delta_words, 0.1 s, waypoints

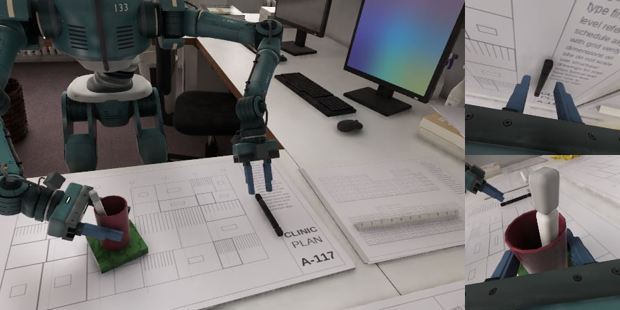R -190 517 495, 95 32 5, 5 -1 -100, 62. L 116 548 670, 19 82 -54, 95 0 32, 38. Camera 597, 5 56 83, 100 -8 0

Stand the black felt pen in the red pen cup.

R right 0 tipaway 0 close 6 L right 2 down 18 near 5 tipaway 0
